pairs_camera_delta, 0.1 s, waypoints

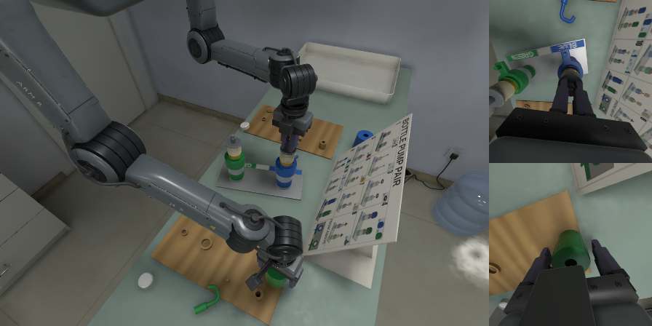R 86 282 645, 4 65 76, 82 41 -40, 80. L 131 -53 731, 4 65 76, 83 40 -39, 14. Base. Camera 724, -4 -65 -76

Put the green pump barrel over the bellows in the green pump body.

R: position x=+0 y=+0 z=+0 rotation rx=-0.1 ry=-0.1 rz=+0.1 grip=-37 | L: position x=-1 y=+0 z=-1 rotation rx=+0.0 ry=+0.2 rz=+0.2 grip=-14 | base forward=+0 left=+0 turn_left=+0.0
